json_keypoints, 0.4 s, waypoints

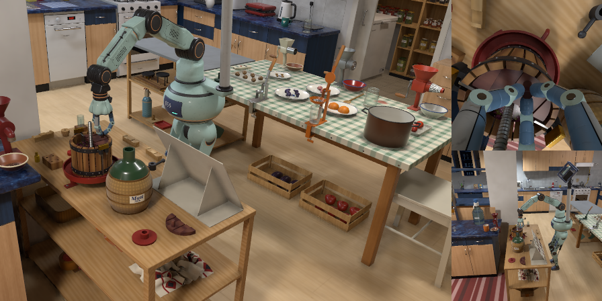R 609 156 212, 0 0 -100, -9 100 0, 8, tips 0 -12 146, 11 7 146, -10 5 146. Base. Camera 1507 1708 1021, -66 -61 -44, -70 71 8
{"arm": {"points": [609.3, 155.8, 332.1, 610.6, 141.6, 212.1, 608.0, 169.5, 212.1], "thumb": [0.0, -11.9, 145.9], "index": [11.3, 6.8, 145.8], "middle": [-9.6, 5.4, 146.0]}, "base": [0.0, 0.0, 0.000]}

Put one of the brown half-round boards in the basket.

{"arm": {"points": [607.4, 155.5, 321.8, 609.4, 145.6, 201.8, 607.5, 165.5, 201.8], "thumb": [0.0, -0.1, 139.9], "index": [-3.6, -3.0, 136.6], "middle": [4.8, -2.9, 136.7]}, "base": [-0.1, 0.0, 0.000]}
